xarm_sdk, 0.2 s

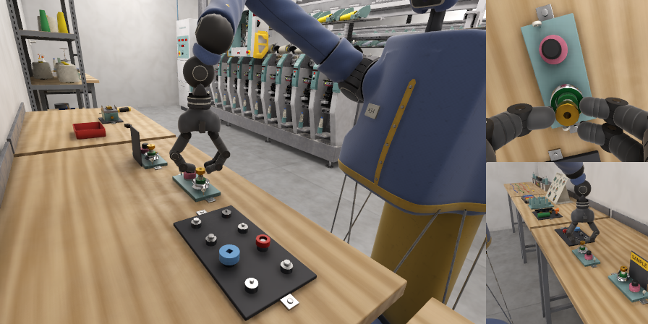R 697 -44 68, 0 -1 -100, -100 -4 0, 25, tips 0 -24 159, 15 23 160, -15 23 161. Camera 770 657 365, -25 -90 -36, -97 25 5
arm.set_servo_cartesian([696.6, -43.5, 68.2, 179.8, -0.3, -87.8])
arm.set_gripper_position(137)
arm.move_thumb(0.0, -24.3, 159.0)
arm.move_index(15.2, 22.7, 159.7)
arm.move_middle(-15.2, 22.9, 160.6)

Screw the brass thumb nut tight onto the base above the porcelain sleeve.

arm.set_servo_cartesian([697.2, -43.6, 69.0, 179.8, -0.3, -63.3])
arm.set_gripper_position(139)
arm.move_thumb(0.0, -24.8, 158.5)
arm.move_index(15.2, 22.4, 159.6)
arm.move_middle(-15.2, 23.0, 160.6)
